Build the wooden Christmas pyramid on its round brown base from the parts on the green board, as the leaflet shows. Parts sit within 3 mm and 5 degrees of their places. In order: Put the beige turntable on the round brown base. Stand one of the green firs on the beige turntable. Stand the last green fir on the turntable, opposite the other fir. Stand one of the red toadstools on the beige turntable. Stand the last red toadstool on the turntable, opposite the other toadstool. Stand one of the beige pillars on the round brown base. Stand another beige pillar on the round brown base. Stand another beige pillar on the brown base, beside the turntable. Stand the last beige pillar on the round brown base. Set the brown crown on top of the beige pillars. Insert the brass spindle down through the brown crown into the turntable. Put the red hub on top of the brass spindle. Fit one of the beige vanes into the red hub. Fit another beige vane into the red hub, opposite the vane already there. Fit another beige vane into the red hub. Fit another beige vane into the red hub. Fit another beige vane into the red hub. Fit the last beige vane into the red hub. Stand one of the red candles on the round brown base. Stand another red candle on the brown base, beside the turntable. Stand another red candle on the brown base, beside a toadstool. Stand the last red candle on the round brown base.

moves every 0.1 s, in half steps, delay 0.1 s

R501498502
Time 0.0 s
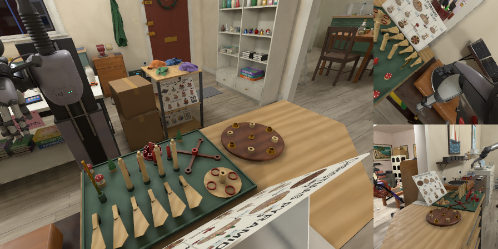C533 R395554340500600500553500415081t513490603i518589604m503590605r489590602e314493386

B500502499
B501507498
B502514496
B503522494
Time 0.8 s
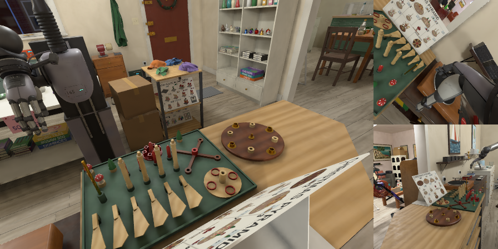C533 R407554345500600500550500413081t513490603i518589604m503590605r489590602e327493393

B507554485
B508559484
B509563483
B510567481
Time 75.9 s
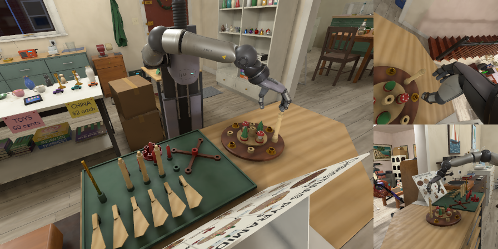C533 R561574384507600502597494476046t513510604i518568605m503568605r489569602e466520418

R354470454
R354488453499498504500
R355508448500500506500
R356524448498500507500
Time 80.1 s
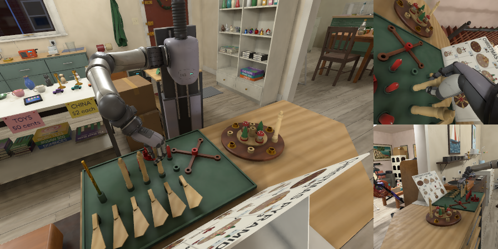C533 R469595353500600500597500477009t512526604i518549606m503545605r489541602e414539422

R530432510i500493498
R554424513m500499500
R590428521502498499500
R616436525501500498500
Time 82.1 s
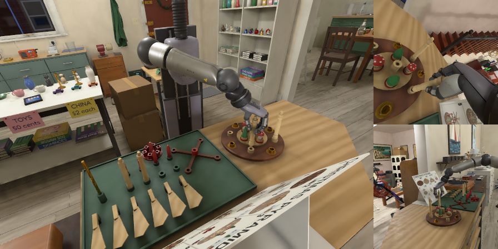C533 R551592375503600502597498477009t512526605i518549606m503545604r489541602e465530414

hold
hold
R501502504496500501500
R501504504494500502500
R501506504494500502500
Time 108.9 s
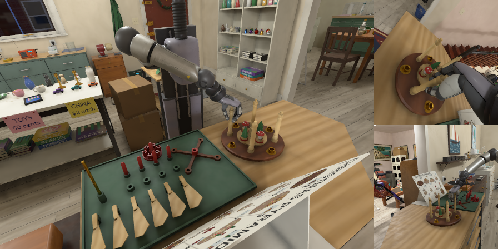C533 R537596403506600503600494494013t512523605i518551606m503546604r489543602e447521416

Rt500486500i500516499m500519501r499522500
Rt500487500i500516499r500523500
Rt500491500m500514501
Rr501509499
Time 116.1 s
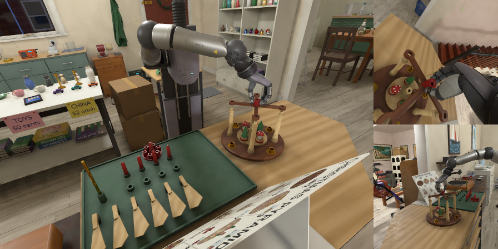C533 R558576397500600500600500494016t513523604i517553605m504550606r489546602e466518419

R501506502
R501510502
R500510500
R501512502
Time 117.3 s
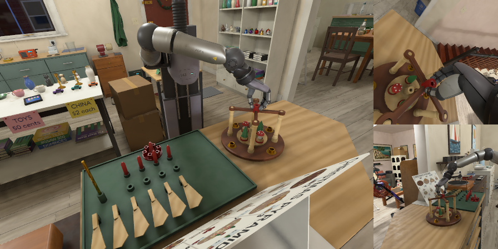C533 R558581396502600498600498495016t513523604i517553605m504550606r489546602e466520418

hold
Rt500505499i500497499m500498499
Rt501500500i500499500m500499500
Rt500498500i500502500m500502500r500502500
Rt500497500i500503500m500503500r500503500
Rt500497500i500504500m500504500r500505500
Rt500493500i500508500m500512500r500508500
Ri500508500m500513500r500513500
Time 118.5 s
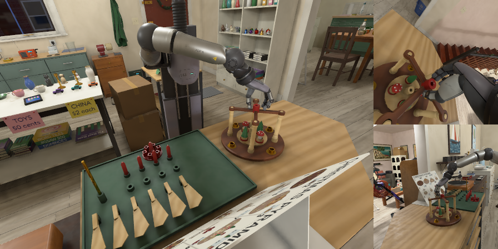C533 R558581397502600498600498495038t513514605i518564605m503565605r489563602e466520418

hold
R501492502
R499476502
R494466502
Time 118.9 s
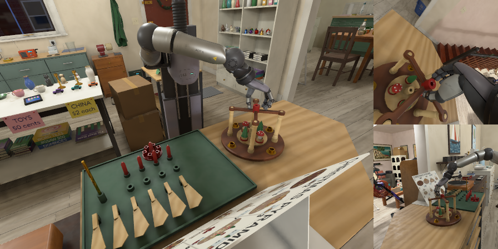C533 R558580397502600498600498495038t512514605i518564605m503565605r489565602e465519418

R487466498
R468474491500504500500
R442478480500508500500
R412478466500512500500
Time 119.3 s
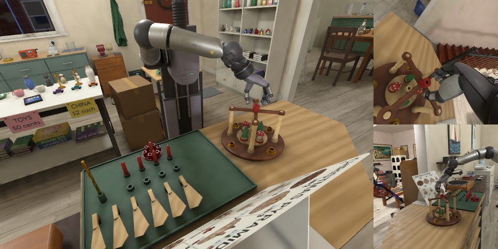C533 R554575395502600498600498493038t512514605i518564605m503565605r489565602e461516419

R384476454500516500500e399486504
R366476445501522502500e388490509
R358476439501526502500
R359478434501530502500
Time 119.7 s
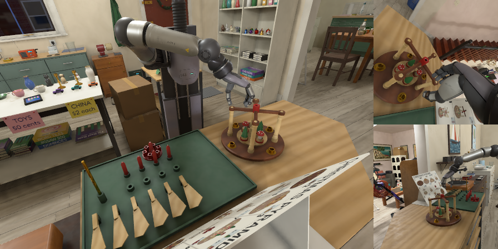C533 R532571386502600498598498481038t512514605i518564605m503565605r489565602e442514420

R359480430501532502500
R363484427502534501500
R366486424502536501500
R369492421502540501500e436514522
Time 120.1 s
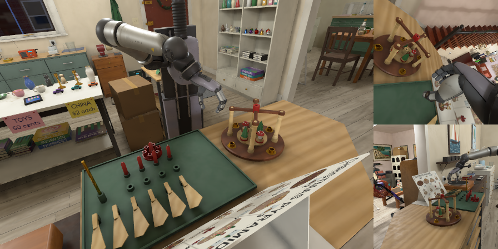C533 R507568373501600499592498462038t512514605i518564605m503565605r489565602e426514425

R374496415501542502500e447516518
R377502412501544502500e460516512
R381506411501546502500e471514509
R379510413501546502500
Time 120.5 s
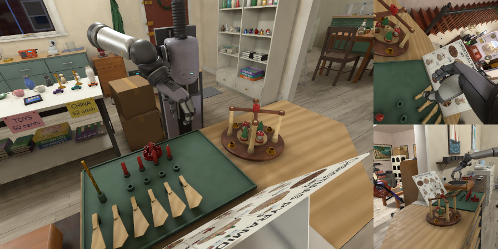C533 R485568358501600499579499439038t512514605i518564605m503565605r489565602e418517428

R377514418501548502500
R372516424500548500500
R368516431500546500500
R362516440500544500500
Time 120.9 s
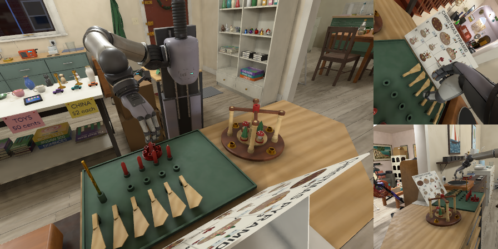C533 R463571344501600500559499419038t512514605i518564605m503565605r489565602e415519428

R358514447501542502500e480526502
R363512456499540502500
R374510463499534502500
R395508471498526501500
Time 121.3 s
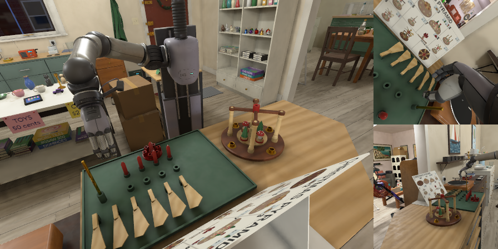C533 R438574335500600500538500407038t512514605i518564605m503565605r489565602e412524429

R421506480500516500500
R446506487500510500500
R467506493501506502500
R482504497
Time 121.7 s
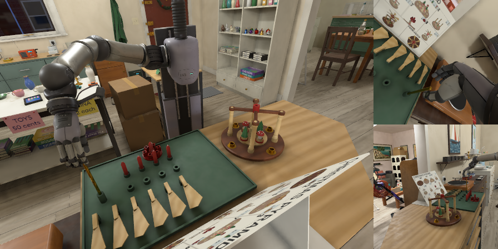C533 R427575332501600500530500405038t512514605i518564605m503565605r489565602e411526428

hold
R500498500
hold
hold
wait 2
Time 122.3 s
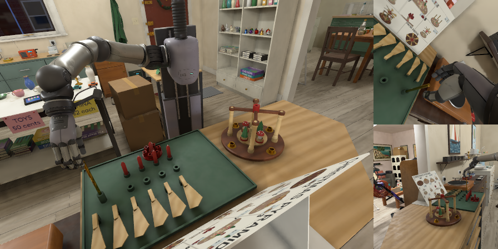C533 R426576332500600500530500405038t512514605i518564605m503565605r489565602e412527427

hold
R503496503
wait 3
R501512502t500506500i500496500m500496500r500496500
R501524502i500495500m500495500
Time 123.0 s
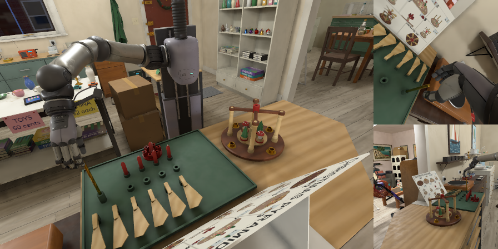C533 R426576332500600500530500405037t512515605i518564605m503565605r489564602e412527427

R501536502t500506500i500495500r500495500
R502536501t500505500i500495500m500495500r500496500
R503534503t500505500i500495500m500495500r500496500
R503526503t500505500i500495500m500495500r500496500
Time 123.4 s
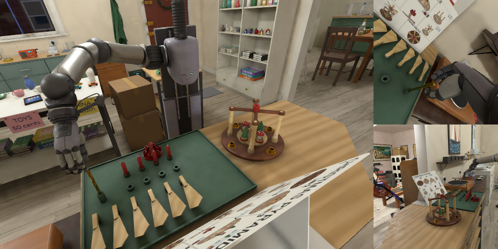C533 R426582332500600500530500405023t512522605i518557605m503558605r489559602e411529427

R501518504t500505500i500495500m500495500r500496500
R501510502t500505500i500495500m500495500r500496500
Rt500505500i500495500m500495500r500496500
Rt500505500i500494500m500495500r500496500
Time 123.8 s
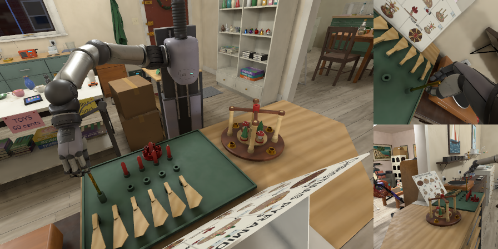C533 R426585332500600500530500405011t513528605i518551606m503552605r489554602e411530427

Rt500505500i500494500m500495500r500496500
Rt500505500i500494500m500495500r500496500
Rt500505500i500494500m500495500r500496500
Rt500503500m500495500r500496500
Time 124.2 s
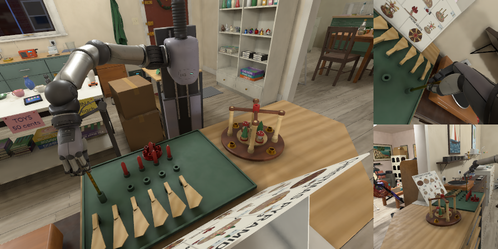C533 R426585332500600500530500405002t513532605i518545606m503547606r489549602e411530427

Rt500505498i500497499m500499499r500491500
Rt501510496i499496498m500499498
Rm500499498
Rt500510497i500497499m500495498r500497500
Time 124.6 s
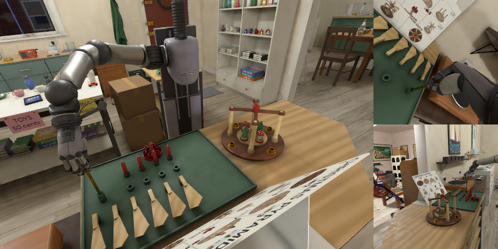C533 R426585332500600500530500405000t513535604i517542605m503548606r489541602e411530427

Rt500506498i500496499r500498500
R501494502
R501480502t500505499i499497499
R502462501t500505499
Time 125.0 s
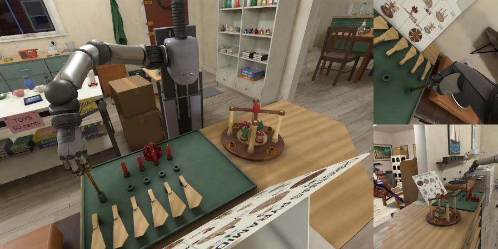C533 R425584332500600500530500405000t513534605i518542605m503547606r489539602e411529427

R503442503t500506498m501497499
R504432505
R510434505t500507497i500498499m501496498
R521444508498498501500
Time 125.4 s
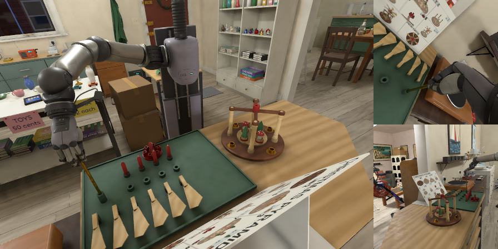C533 R426574332500600500530500405000t512534605i517541605m503548606r489539602e412526428

R545444516498494501500t501509497i500497499e499480511
R568436523500488500500e502474514
R595424532500484500500i500497499m500495498
R616420538498478501500m500494497
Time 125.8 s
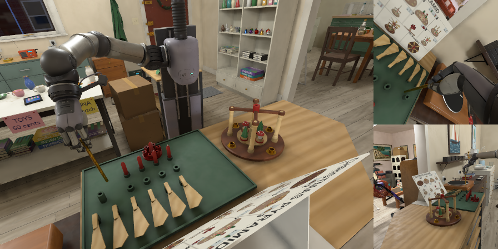C533 R436564335500600500535500406000t513535604i517541605m503548606r489539602e413521429

R634422541498474501500
R639428545498472501500
R644438548498470499500m501495498
R645448552498468499500e535470498
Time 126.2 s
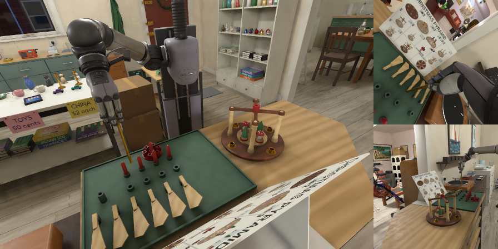C533 R459551342499600498550499413000t512535604i518542605m503548606r489539602e418513431

R645458556498468499500e536474495
R644466561498466501500e540476494
R644474567498468501500e543476495
R645480571498468499500
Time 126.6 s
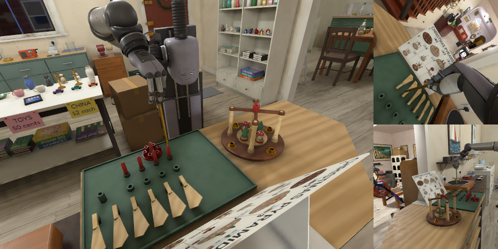C533 R484545352500600497566497425000t512535604i518542605m503548606r489539602e425508430

R643486578498468499500
R642488580498470499500
R639490585498470499500
R639492587498472499500
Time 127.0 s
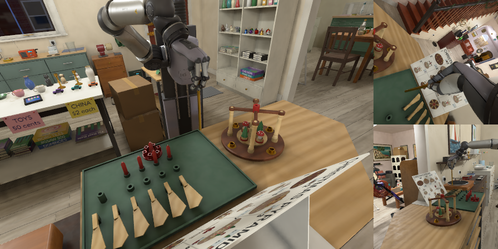C533 R509543365501600495578496438000t512535604i518542605m503548606r489539602e434503430

R638492590498474499500e565482499
R639494592497476497500
R635494595497478497500
R633496593498480499500
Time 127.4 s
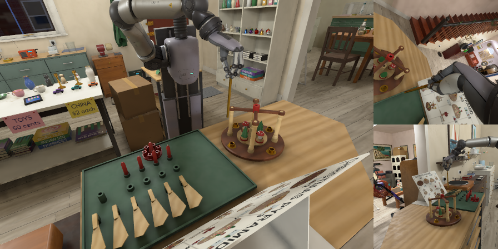C533 R533542380503600494587494451000t512535604i518542605m503548606r489539602e447500430

R621494589498484499500
R607496578499488498500
R582498563499490498500
R558500545e542502506
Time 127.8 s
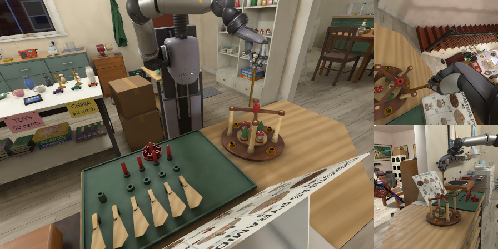C533 R553542394504600493591494458000t512535604i518542605m503548606r489539602e460497433

R537502531
R522502518499498498500
R511502509
R506500505
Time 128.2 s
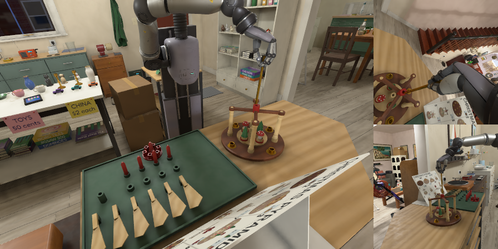C533 R558542398504600493591493460000t512535604i518542605m503548606r489539602e464498434

hold
hold
hold
hold
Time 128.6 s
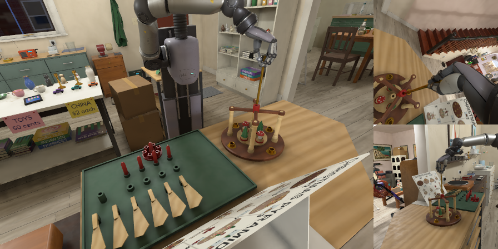C533 R558542398505600493591493460000t512535604i518542605m503548606r489539602e464498434

hold
R499500502
hold
hold
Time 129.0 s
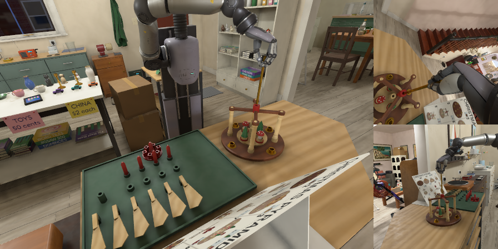C533 R558543398505600493591493460000t512535604i518542605m503548606r489539602e464498434

hold
hold
R499500502502500499500
R499502502t500508497m501494497
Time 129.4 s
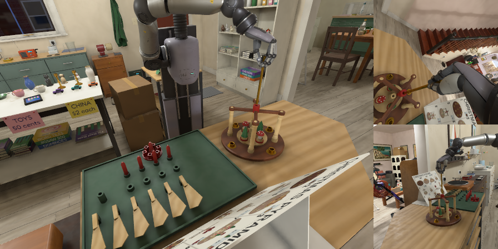C533 R558543398505600493591493460000t512535604i518542605m503548606r489539602e464498434

hold
R501506502
R501510502
R501514502
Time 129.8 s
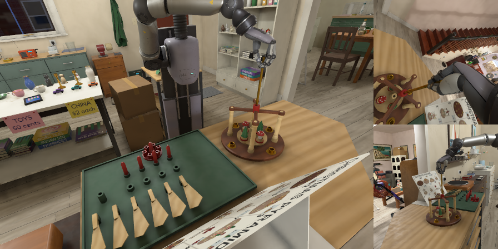C533 R558544398505600494591493460000t513535604i518541605m504548606r489539602e463498433

R501516502
R500514500
R500514500501500502500
hold
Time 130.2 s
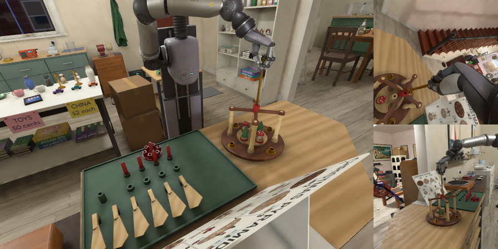C533 R558545398506600494591492460000t512534604i518541605m504548605r489539602e463498433

hold
hold
R501498502
R502492501
R502490501
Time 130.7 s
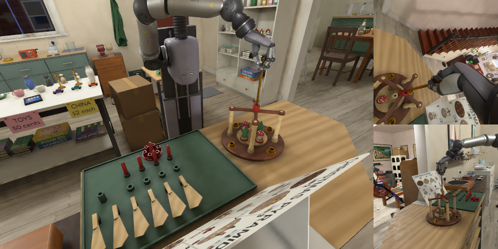C533 R558545398505600494591493460000t511534604i518541605m504548606r489539602e463498433

hold
hold
Rt502508497
hold
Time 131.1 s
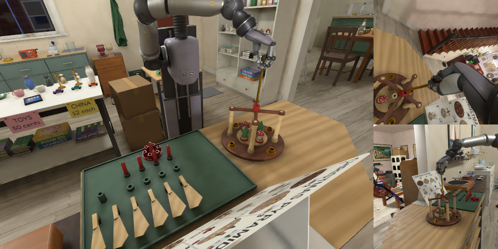C533 R558544398505600494591493460000t512534604i518541605m504548606r489539602e464498433

R501498502498500501500
R501498502494500502500
R499496502490500503500
R499496502490500503500
